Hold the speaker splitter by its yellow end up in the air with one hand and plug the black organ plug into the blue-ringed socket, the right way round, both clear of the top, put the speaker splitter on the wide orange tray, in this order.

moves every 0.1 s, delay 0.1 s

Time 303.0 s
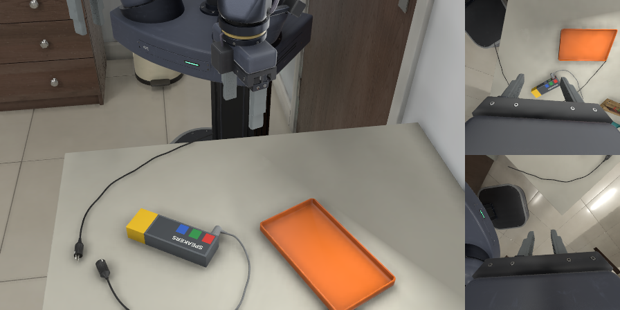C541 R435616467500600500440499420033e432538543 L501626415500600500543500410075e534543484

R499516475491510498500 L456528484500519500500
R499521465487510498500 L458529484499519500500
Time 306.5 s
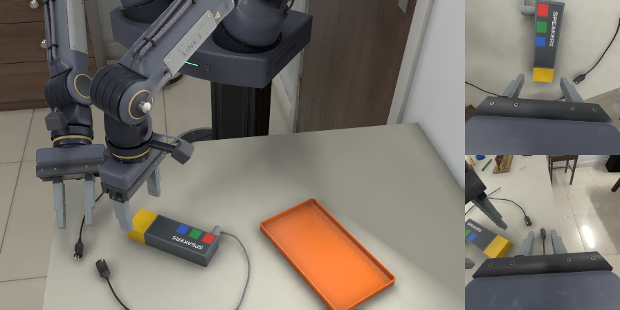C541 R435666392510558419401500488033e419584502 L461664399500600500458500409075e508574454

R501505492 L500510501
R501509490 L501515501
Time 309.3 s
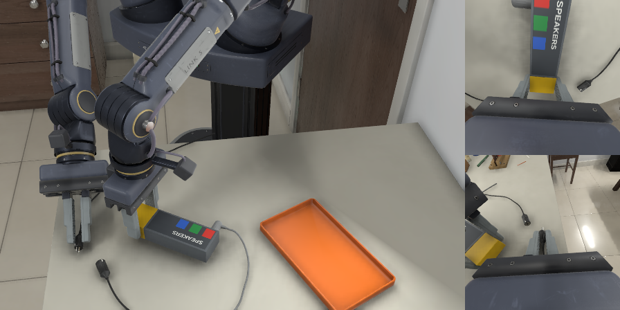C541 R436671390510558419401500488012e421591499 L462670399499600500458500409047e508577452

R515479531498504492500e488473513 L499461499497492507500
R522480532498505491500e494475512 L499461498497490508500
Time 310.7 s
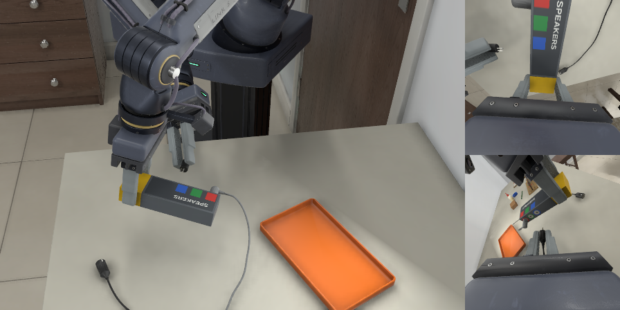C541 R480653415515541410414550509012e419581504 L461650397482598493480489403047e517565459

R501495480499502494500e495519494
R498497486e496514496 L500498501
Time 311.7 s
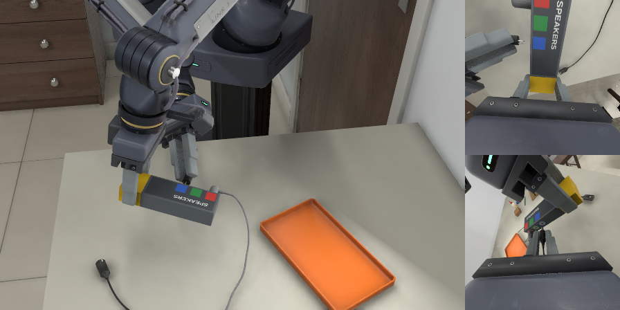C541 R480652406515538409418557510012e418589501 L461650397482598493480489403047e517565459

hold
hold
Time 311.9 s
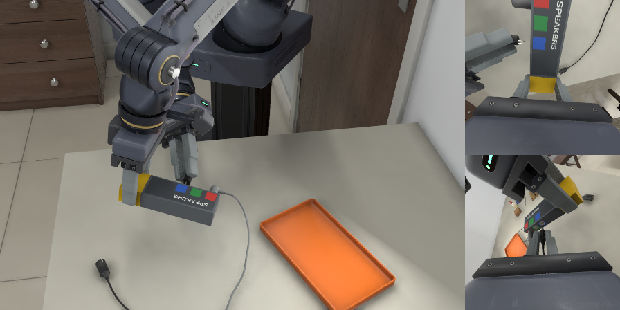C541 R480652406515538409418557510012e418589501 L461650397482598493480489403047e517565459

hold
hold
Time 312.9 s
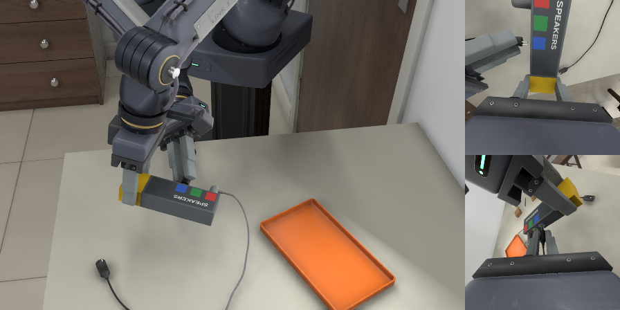C541 R480652405516538409419558510012e417590500 L461650397482598493480489403047e517565459

hold
hold
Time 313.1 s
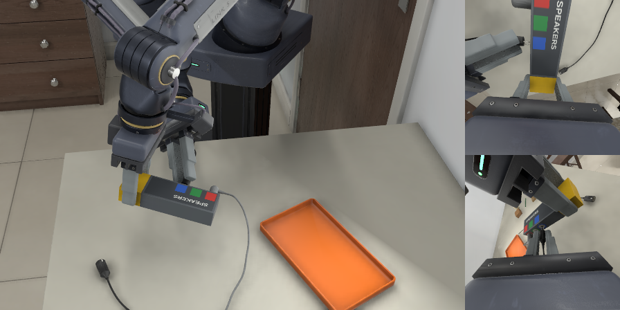C541 R480652404516537409419558510012e417590500 L461650397482598493480489403047e517565459

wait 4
R499499501500499500500
R499499500500499499500
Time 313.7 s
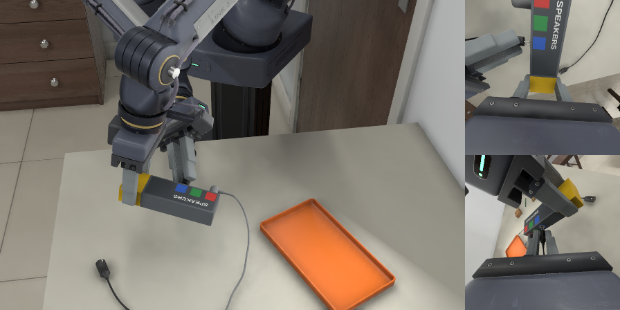C541 R480652404516537409419558510012e417590500 L461650397482598493480489403047e517565459

R499498499
R499499499
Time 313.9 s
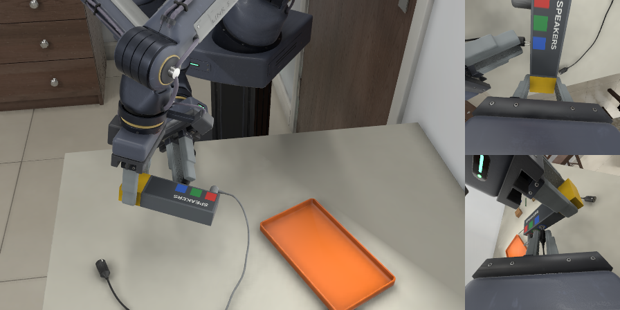C541 R480652404517537409420559509012e417590500 L461650397482598493480489403047e517565459

R499498497 L500499503
R498498496 L501499504501499500500
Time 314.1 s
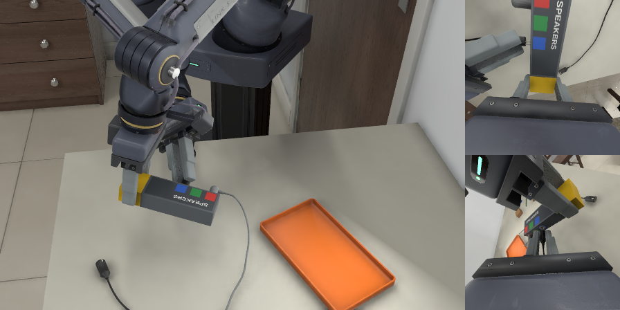C541 R480651404517538409420559509012e417591500 L461650397482598493480489403047e517565459

R498498495499501500500 L501499505
R497498494 L501499505502497499500
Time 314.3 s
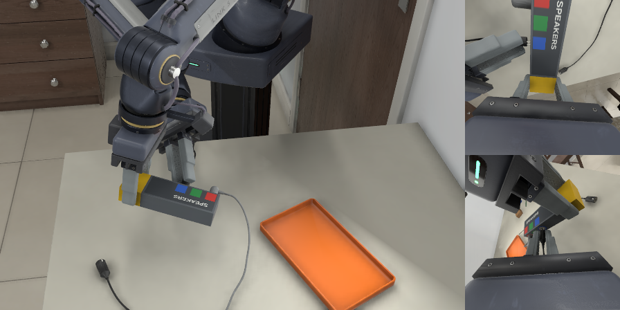C541 R480651403517538409420559509012e417591500 L461650397482598492480489403047e518564459

R497498493 L500499506
R496497493 L500499507503497499500
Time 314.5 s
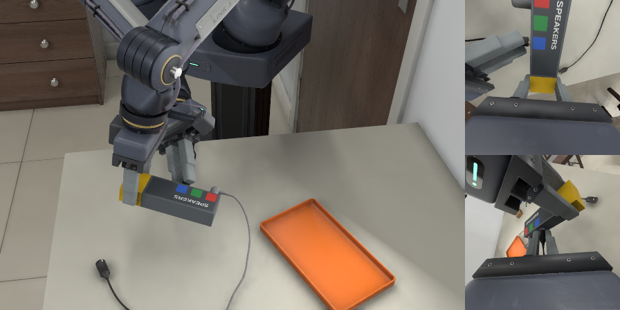C541 R480651402517537409420559509012e417591500 L461650397482598492480488403047e518564459

R496498494 L500500508503496499500
R497498495499501501500 L501500508
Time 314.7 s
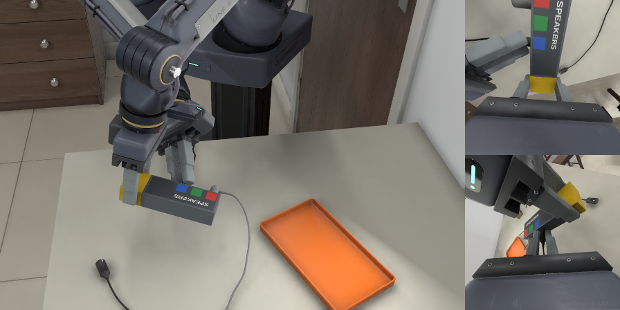C541 R480651401517537409420559509012e418591500 L461650397482598492480489403047e518564459

hold
hold
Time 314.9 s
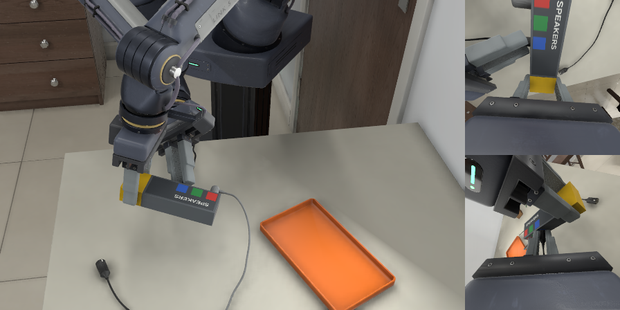C541 R480651401517537409420559509012e418591500 L461650397482598492481489403047e518564459

R496498497499501500500 L499500506502498499500
R497499499 L499499504501499499500
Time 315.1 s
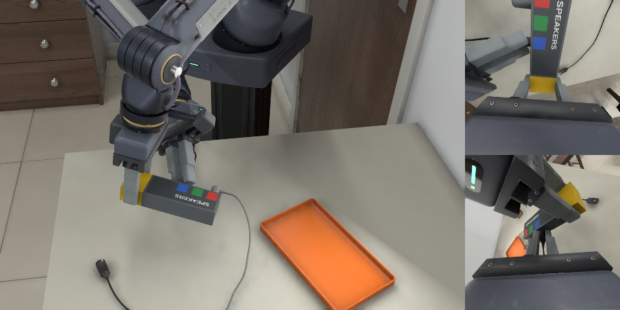C541 R480651401517537409420559509012e418591500 L461650397482598492481488403047e518564459

R498499500500500500500 L499499501500500500500
R499499502 L500499500500500500500
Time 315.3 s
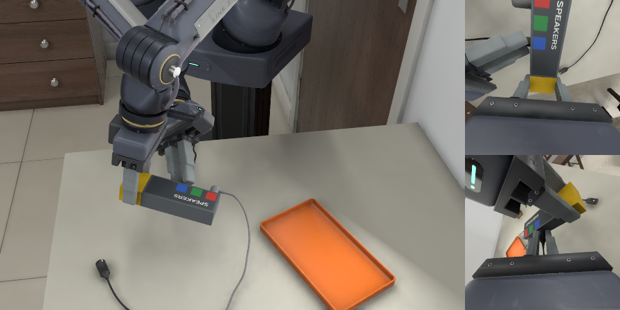C541 R479651402517537409420559509012e418591500 L461650397482598492480489403047e518564459

L500499499
hold
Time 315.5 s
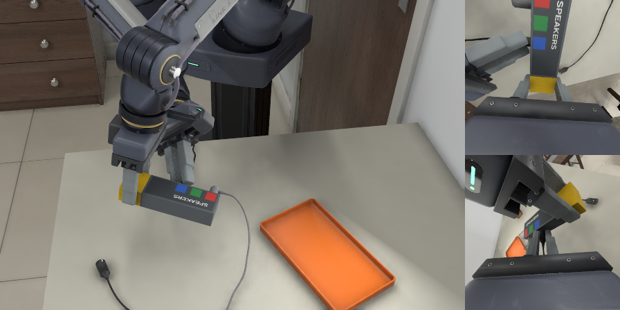C541 R479651401517538409420559509012e417591500 L461650397482598493480489403047e518564459

hold
hold
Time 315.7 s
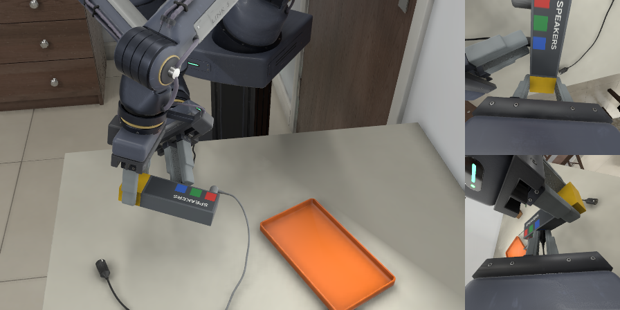C541 R479651401517538409420559509012e417591500 L461650397482598493481489402047e517565459

hold
R500499502 L500498501
R500499502500500500518
hold
L500499501
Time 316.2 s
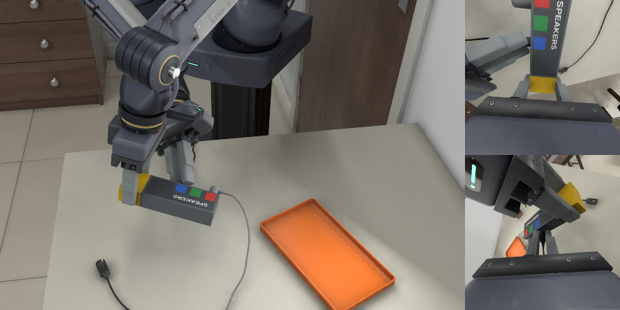C541 R479651401517538409420559509012e417591500 L461650397482598493480489403047e517565459

hold
hold
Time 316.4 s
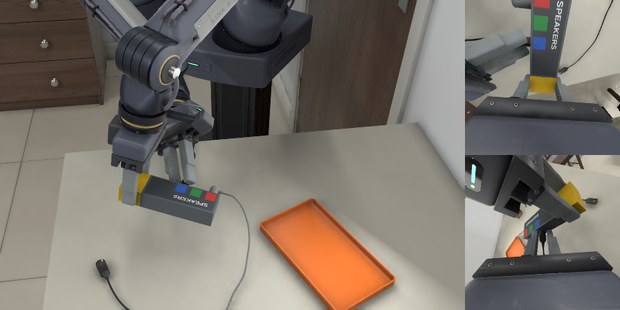C541 R479651402517538409420559509025e417591500 L461650397482598492480489403047e517565459

hold
R499498502
R497495505
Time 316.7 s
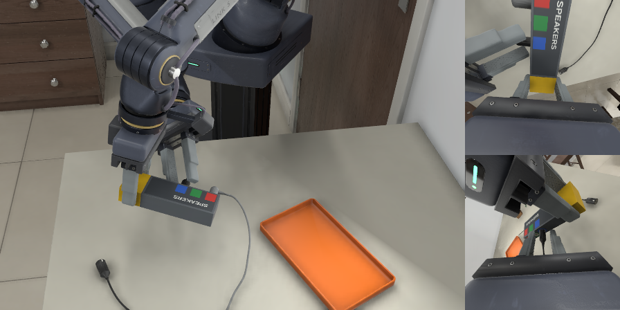C541 R479651402517538409420559509030e417591500 L461650397482598492480489403047e517565459

R495491510 L501498501
R492485517 L508496500500503499500
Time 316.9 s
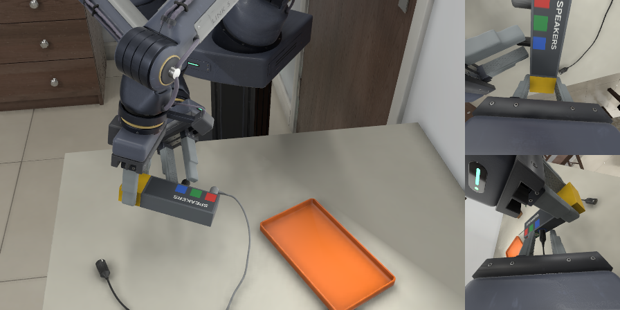C541 R479651402517538409420559509030e417590500 L461650397482598492480489403047e517565459

R490480522 L516493498499506498500
R489476524 L524492496499510497500
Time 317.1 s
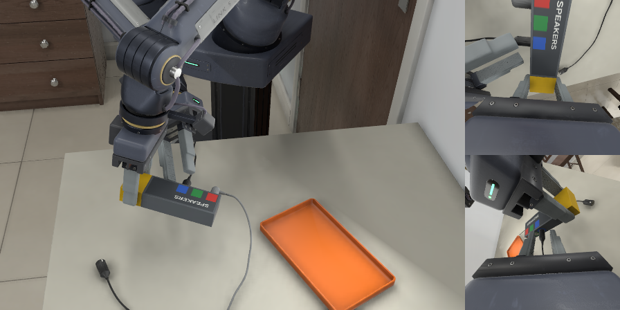C541 R477648405517538409420559509030e414587502 L462650396482598493478489403047e518564459

R490475524e487474516 L530491496499513496500
R491480519e491479513 L536491495499516495500
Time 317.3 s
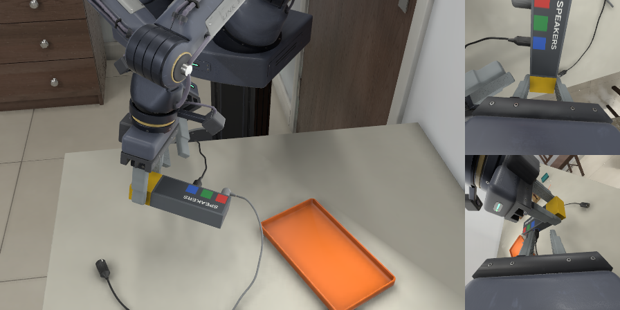C541 R475643410517538409420559509030e410582505 L467648396484598493471489405047e521564459

R494486514e494486510 L541491494500518494500
R497492507 L544493494500519494500
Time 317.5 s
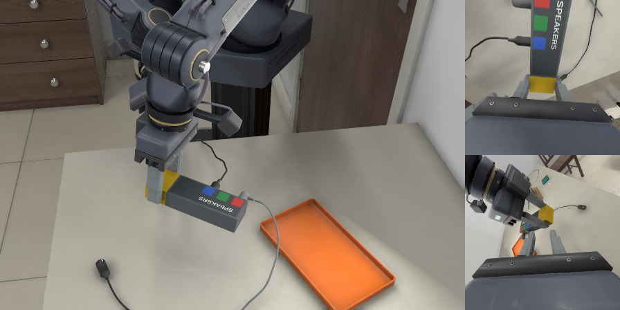C541 R473639414517538409420559509030e408577508 L474646394486599494460489409047e524563460

R499497503 L544495496500518495500
L545498497500518495500
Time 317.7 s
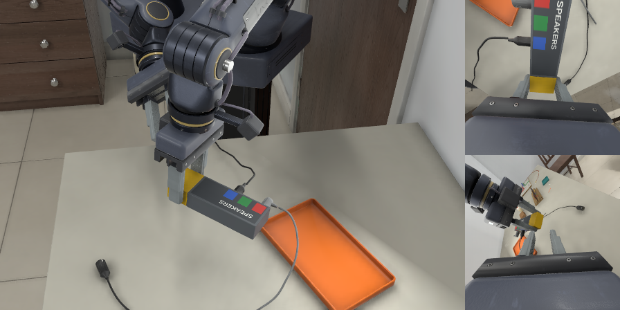C541 R472637416517538409420559509030e408576510 L484645393490599496447491415047e528564460

L546503498500518495500
L545508501501518495500
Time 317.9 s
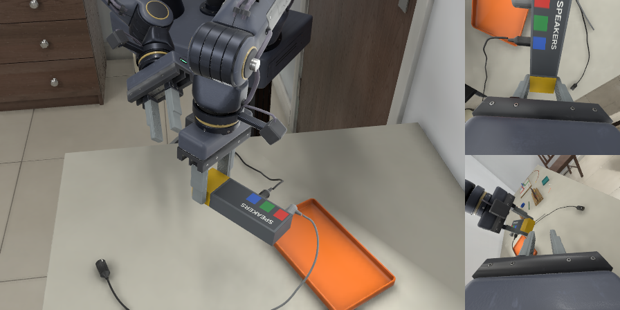C541 R472637416517538409420559509030e408575510 L494645392493600498436493423047e532564461

R499499501 L546514504501519495500
L544521506501516496500
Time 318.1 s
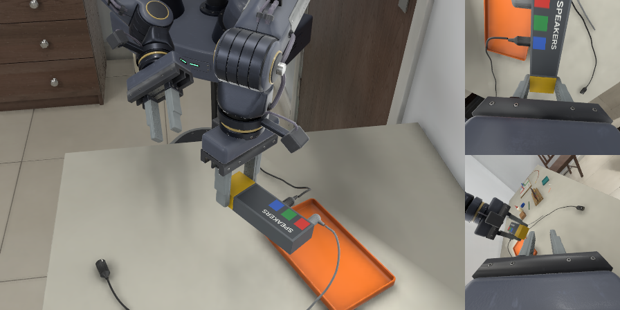C541 R472637416517538409420559509030e407575510 L503647392496600499426496432047e536564461

L542526508500512497500
L535528510500506498500
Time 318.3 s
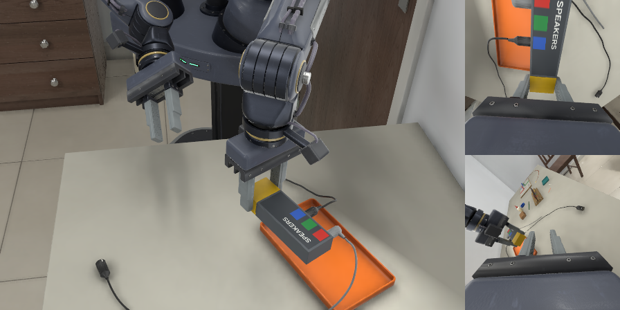C541 R472637416517538409420559509030e407575510 L513651393498600501418499442047e540565461

L528528511
L518523510
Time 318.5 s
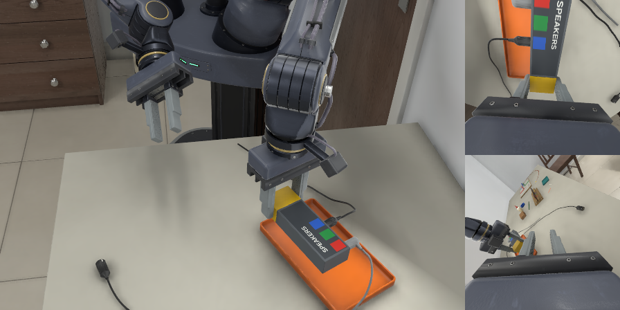C541 R472637416517538409420559509030e407575510 L521658395500600501415500447047e544566462

L512517508
L506508504
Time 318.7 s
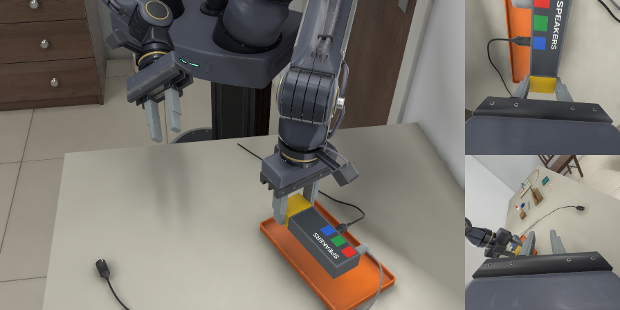C541 R472637416517538409420559509030e407575510 L525663396500600501415500447047e546567462

L502501502
hold
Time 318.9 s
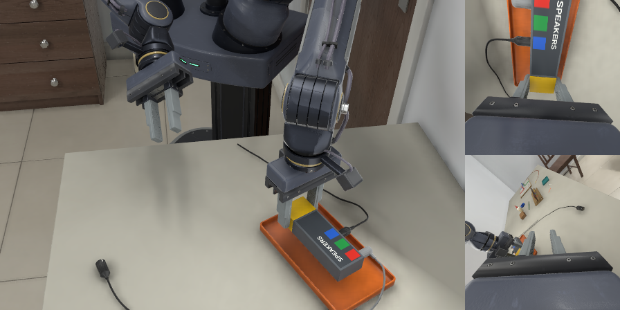C541 R472637416517538409420559509030e407575510 L527666397500600501415500447047e547567462

hold
L500505500
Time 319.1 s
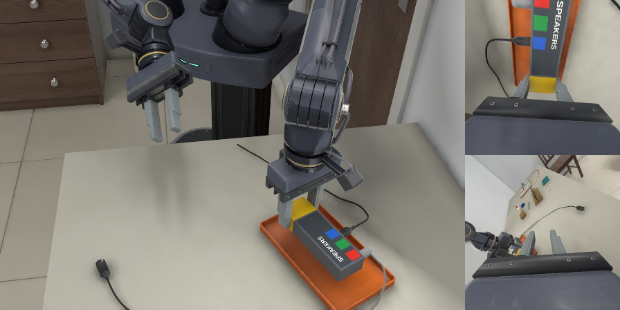C541 R472637416517538409420559509030e407575510 L527666397500600501415500447047e547567462

L500511500
L500514500
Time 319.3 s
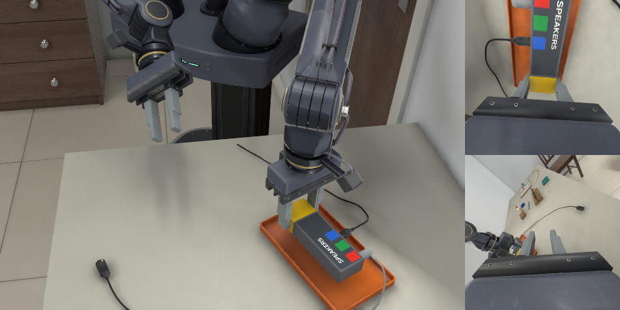C541 R472637416517538409420559509030e407575510 L527668397500600501415500447047e547568462

L500513500
L500511501
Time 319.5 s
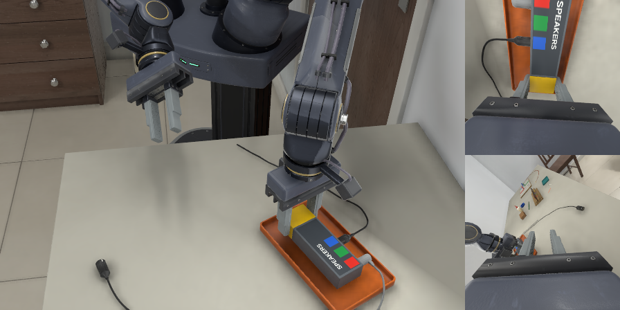C541 R472637416517538409420559509030e407575510 L527671397500600501415501447047e547570460

L500506501
hold
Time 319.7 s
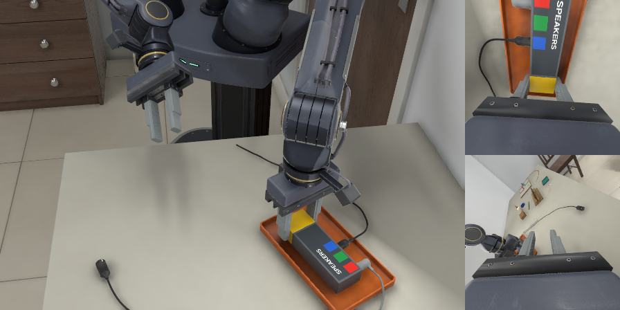C541 R472637416517538409420559509030e407575510 L527673397500600501415501447047e547571459

L499500501
L499499501
hold
L500499501500501501519
